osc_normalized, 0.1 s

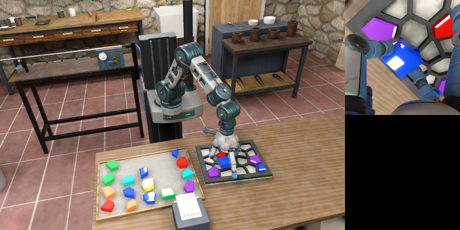R 569 162 885, -1 0 -100, -8 100 0, 44, tips 0 -30 156, 99 0 155, 0 32 157, -100 0 155. Base. Camera 1409 -202 1729, -82 14 -55, 20 98 -5

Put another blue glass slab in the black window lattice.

[0.032, 0.111, -0.024, 0.001, -0.006, -0.022, 0.64, 0.000, 0.000, 0.000, 0.000, 0.000, 0.000, 0.000, 0.000, 0.000, 0.000, 0.000, 0.000, 0.000, 0.000, 0.000]
